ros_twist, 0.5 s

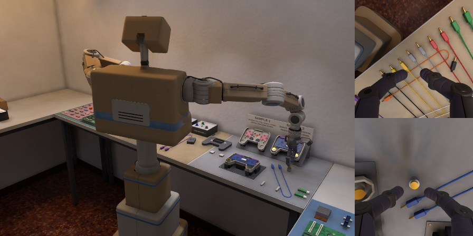R 299 -652 54, 0 0 -100, -97 23 0, 31, tips 0 -24 146, 0 24 147. L 316 315 142, 0 0 -100, 75 66 0, 18, tips 0 18 146, 0 -17 146. Base. Camera -1163 -710 793, 85 40 -35, 42 -91 0

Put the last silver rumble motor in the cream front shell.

right_twist: {linear: {x: -0.003, y: -0.001, z: -0.018}, angular: {x: 0.00, y: 0.00, z: 0.00}}
right_gripper: {position: 0.025}
right_thumb: {thumb_x: 0.000, thumb_y: 0.010, thumb_z: 0.000}
right_index: {index_x: 0.000, index_y: -0.010, index_z: 0.000}
left_twist: {linear: {x: 0.000, y: 0.000, z: 0.000}, angular: {x: 0.00, y: 0.00, z: 0.00}}
left_gripper: {position: 0.018}
left_thumb: {thumb_x: 0.000, thumb_y: 0.000, thumb_z: 0.000}
left_index: {index_x: 0.000, index_y: 0.000, index_z: 0.000}
cmd_vel: {linear: {x: 0.000, y: 0.000}, angular: {z: 0.000}}
